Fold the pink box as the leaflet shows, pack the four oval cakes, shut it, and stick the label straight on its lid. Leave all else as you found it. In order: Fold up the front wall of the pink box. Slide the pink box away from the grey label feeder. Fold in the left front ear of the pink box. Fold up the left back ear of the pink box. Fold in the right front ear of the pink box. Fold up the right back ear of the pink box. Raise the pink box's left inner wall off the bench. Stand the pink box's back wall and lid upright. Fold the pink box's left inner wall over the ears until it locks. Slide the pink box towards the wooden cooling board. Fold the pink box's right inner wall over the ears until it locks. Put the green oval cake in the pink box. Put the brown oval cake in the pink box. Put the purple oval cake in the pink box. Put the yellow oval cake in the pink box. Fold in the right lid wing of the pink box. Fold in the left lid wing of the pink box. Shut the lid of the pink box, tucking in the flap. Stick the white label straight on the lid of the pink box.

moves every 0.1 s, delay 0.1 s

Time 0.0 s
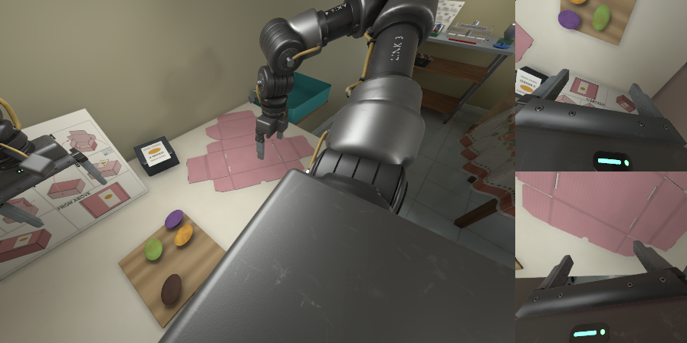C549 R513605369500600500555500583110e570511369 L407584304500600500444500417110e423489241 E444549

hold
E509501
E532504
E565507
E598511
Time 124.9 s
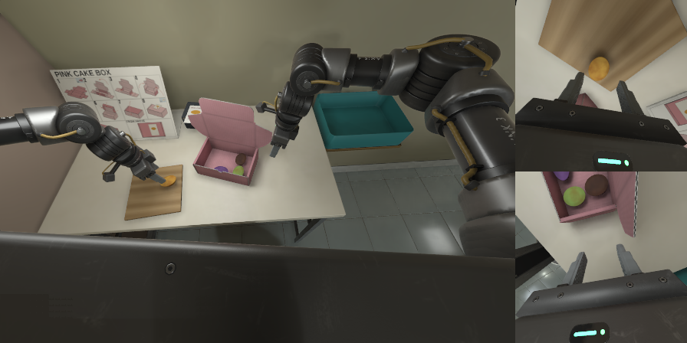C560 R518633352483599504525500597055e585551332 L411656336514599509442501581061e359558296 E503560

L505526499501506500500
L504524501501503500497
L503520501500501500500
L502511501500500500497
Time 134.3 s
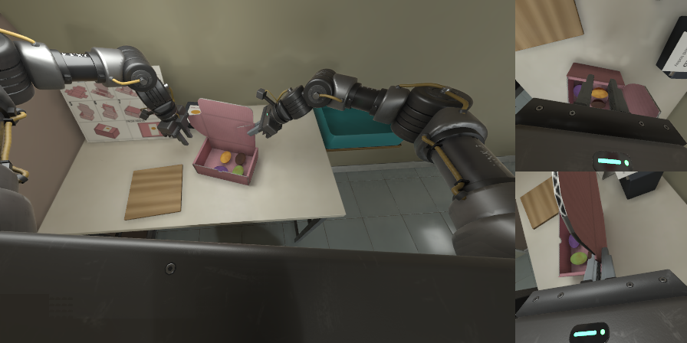C560 R495633371433573512518500598004e593570328 L432639373515599502525494597026e391541326 E503560

L501484551502500498500e533500517
L518490543503500498500
L529494531503500498500
L534496513503500498500
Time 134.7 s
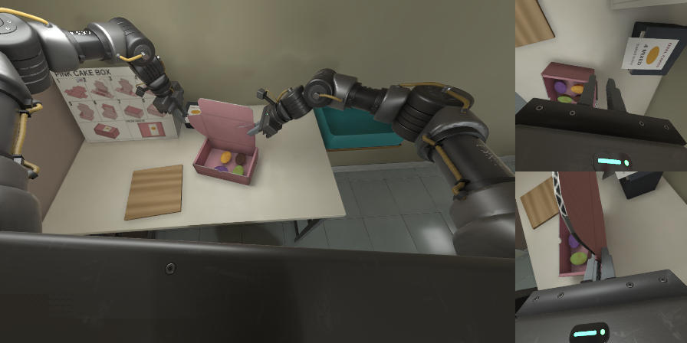C560 R495633371433573512518500598004e593570328 L434633392518598505525490596006e405542332 E503560

L533498499503500498500
L521499495
hold
hold
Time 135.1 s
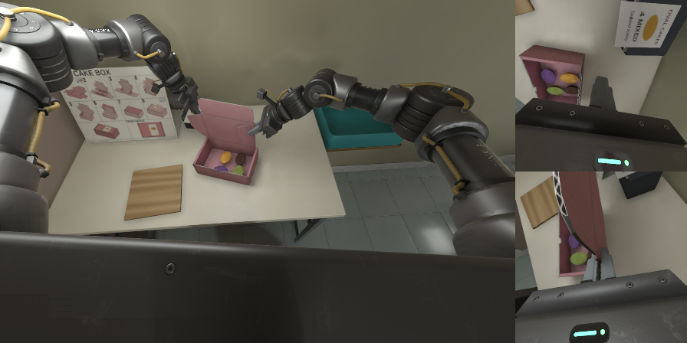C560 R495633371433573512518500598004e593570328 L444632393520598508525487596000e407542334 E503560

hold
L492500491500500499500
L484500482
L483500476500500497500
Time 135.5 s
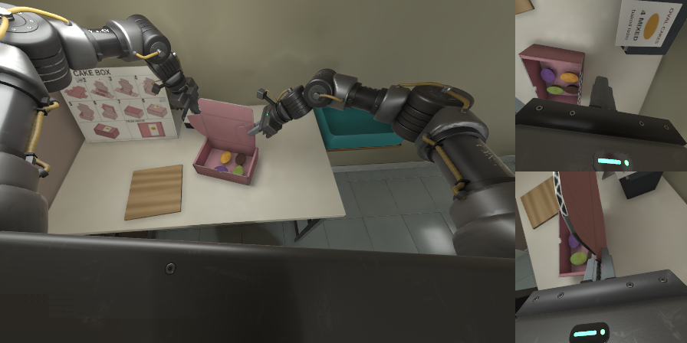C560 R495633371433573512518500598004e592570328 L442632391521597508525487596000e400542331 E503560

L490500474499501495500
L498500472498501494500
L506500471498501495500e477500487
L514500473498501495500e483499490
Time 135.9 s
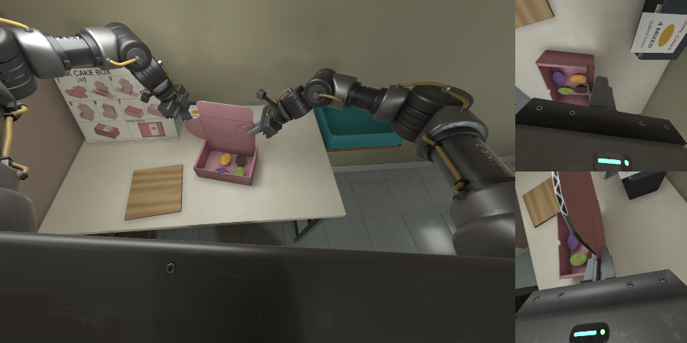C560 R495633370432573510516500599004e593570328 L439632380527596507524486596000e389542325 E503560

L519500477498501495500
L520500484498501495500
R499500501502503500500 L518501488499501496500
R496501495508502498500 L511504489505501496500
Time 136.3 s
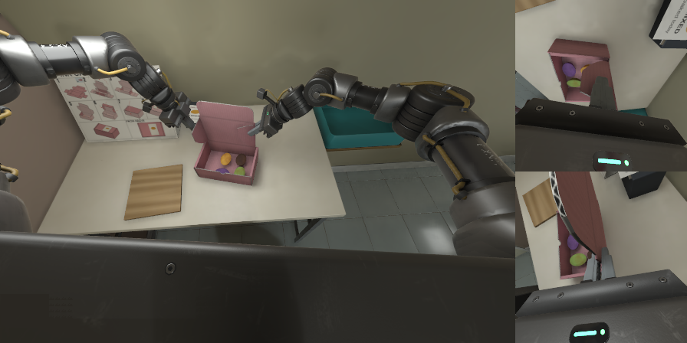C560 R495633371433573511517500599004e593570328 L446632372534594505524486596000e386543323 E503560

R494502489515501496500 L503507487511500496500
R494503486519500495500 L497510485514500496500
R494504485519500495500e505505497 L496511486515500495500
R494505486519500495500e502505498 L497512488515500495500
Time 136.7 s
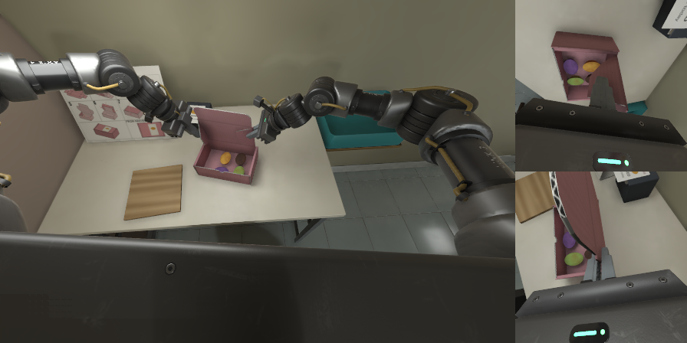C560 R494633366436572527517478596004e596572327 L447635367538590519524470592000e375548315 E503560

R495506487520500494500 L498514489514500496500
R496508487520500494500 L499515490514500496500
R496508487519500495500 L499515491515500496500
R495510488519500495500 L498516491515501496500
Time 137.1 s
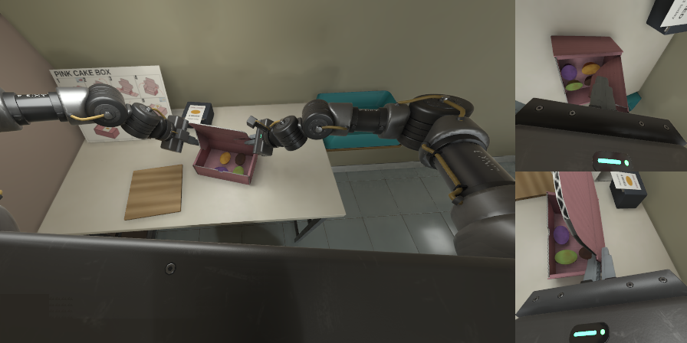C560 R492636361442566548515451586005e596577325 L446640362543582538521450584000e367557306 E503560

R495510489518500495500 L496513494513501496500
R498507493511500497500 L487498502
L479480510500500499500
R500502500 L482466514496501499500e493475494
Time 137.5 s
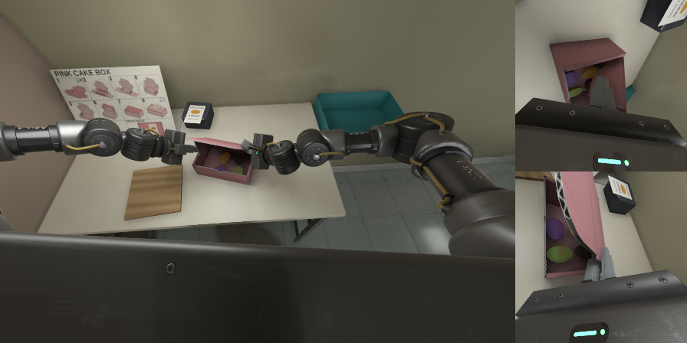C560 R491638357445557561512434574004e596584323 L443642361547574549519438576000e361560298 E503560

R500502500 L491460513495501499500e498473500
L502456510495501500500e503473506
L513458506496501500500e508475511
L528469497496501500500
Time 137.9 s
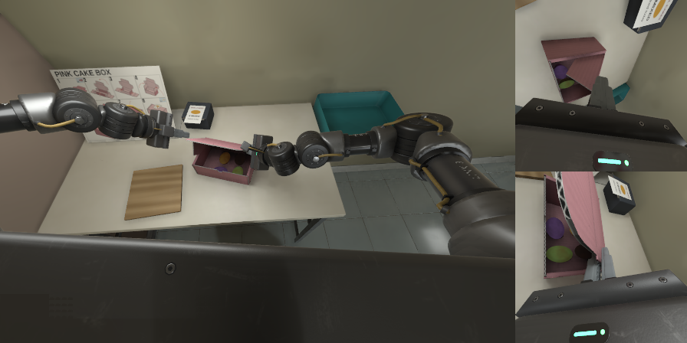C560 R491638357445558561512433574004e595584323 L440625366548576543520443579000e362549300 E503560

L539482487495501500500
L545492481495501500500
L546496479495501500500
L544497480495501500500e527491527
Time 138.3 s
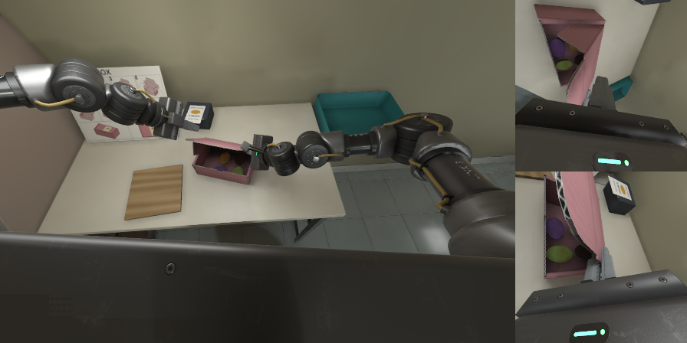C560 R491638357445558561512433574004e595584323 L456618360549579537521448583000e370545310 E503560

L542497481496501500500
L540498481496501500500
L537498482496501500500
L524498489497501500500
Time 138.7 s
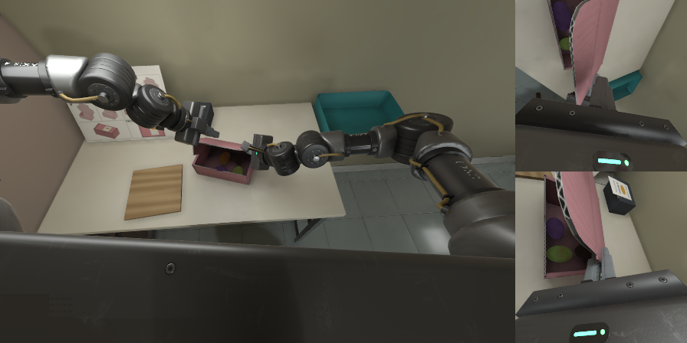C560 R491638357445558561512433574004e595584323 L474617352549581532522453586000e382542321 E503560

hold
L500500500
hold
hold
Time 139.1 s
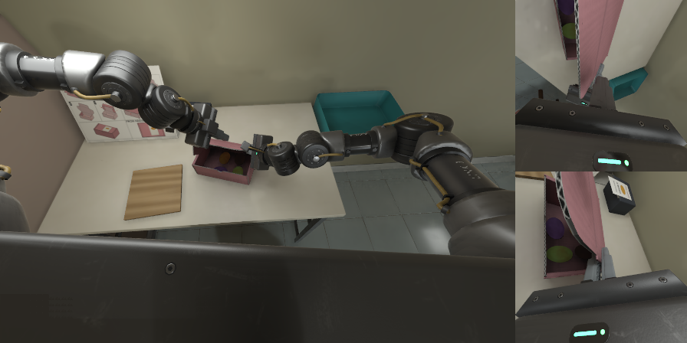C560 R491638357445558561512433574004e595584323 L478616350549581530522455586000e384541322 E503560

hold
hold
L501501501
hold
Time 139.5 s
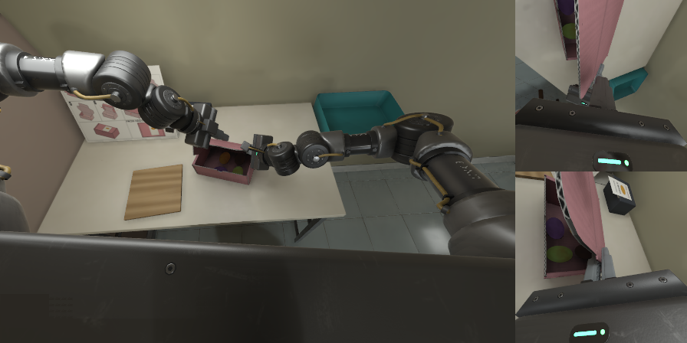C560 R491638357445558561512434574004e595584323 L478616350550581530522455586000e384541322 E503560

hold
hold
R501501501499500500500 L498507492500499500500
R501501501498500500500 L496514484500497500500
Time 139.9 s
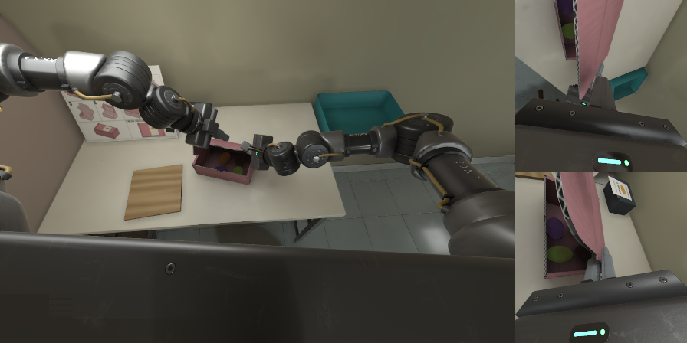C560 R491638357445558560512434574004e595584323 L477617349549581531522454586000e384542322 E503560

L496519482
L497521486e497515499
R500501501500501500500 L497526490e497518500
R500500501500501500500 L498531494e500523499
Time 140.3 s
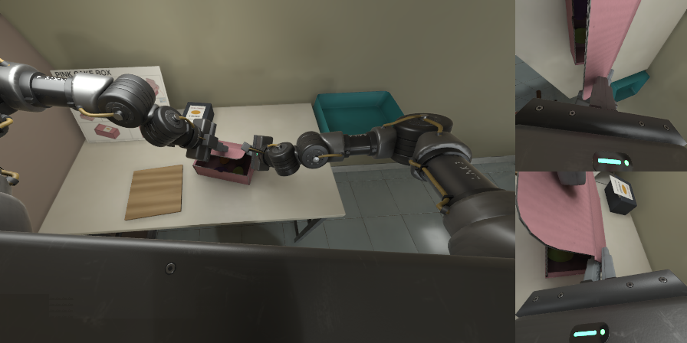C560 R491640357445558560511433574005e595585323 L476626344549581532519454586000e383549321 E503560

R499501500502501500500 L499531498e500524500
R499501499503500500500 L500526502e502520500
R499503497506501499500 L500526502e503519500
R498504495508501499500 L500527502e503517501
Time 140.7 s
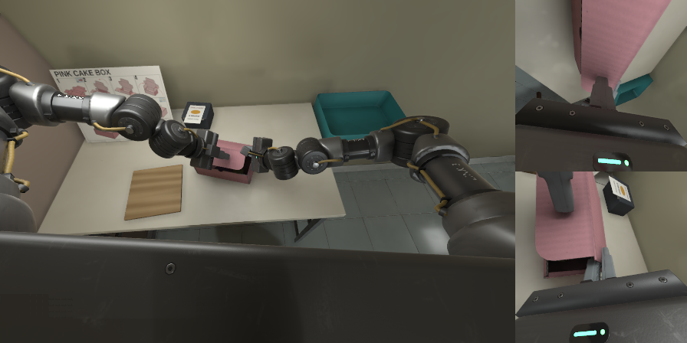C560 R491640357446554565510427568005e595587322 L477635344549581532519453586000e383557321 E503560

R497506493510500498500 L499528500
R496508491512499497500 L499526499
R497509491513499497500 L499522497
R497509491513498498500e480522493 L499519496
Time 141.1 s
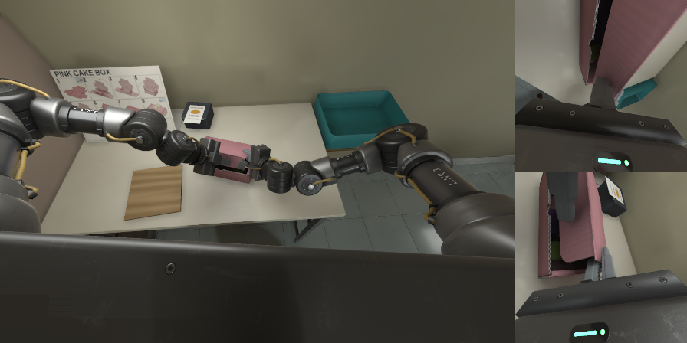C560 R490644355449543575507416553005e588593321 L476645343549581531520455587000e383564320 E503560

R498509492512498498500e485528487 L499516495
R498508493511499498500e490530483 L498512493
R499505495507499499500e495520488 L497497487
L495480485
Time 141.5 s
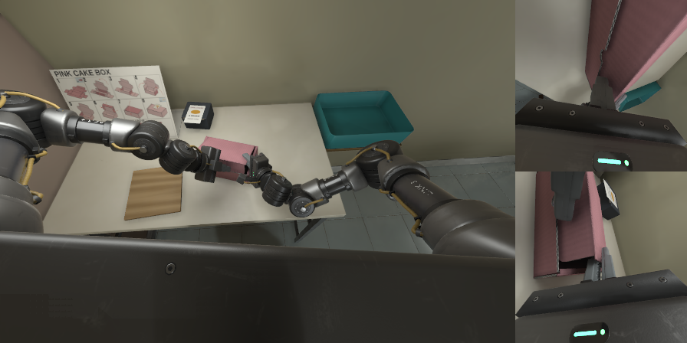C560 R490646353450532580504408539004e583603316 L475649339549582531520455587000e382567318 E503560

L493468498
L490468516
L488482530
L486498535e494492496
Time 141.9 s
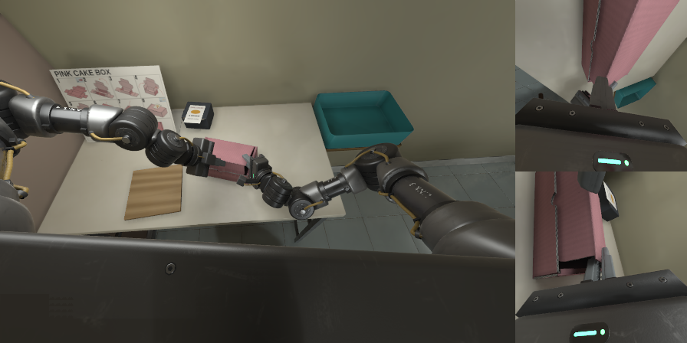C560 R490646353449532580504408539004e583603316 L471637344549581532520454587000e378558317 E503560

L490504524e496497498
L496502509
L500500501500500500500
hold
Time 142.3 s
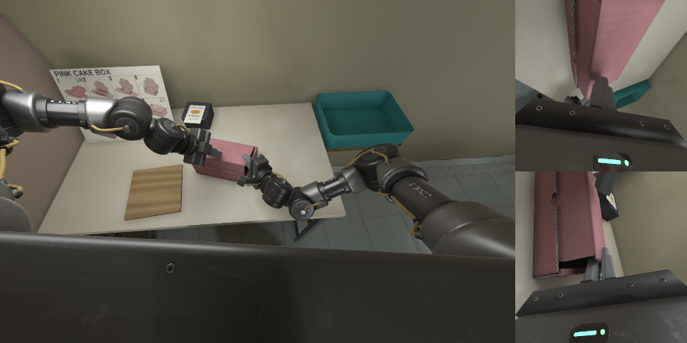C560 R490646353449532580504408539004e583603316 L469638350549581531520455587000e378557317 E503560

L500500500
R500502500499500500512
hold
hold
hold
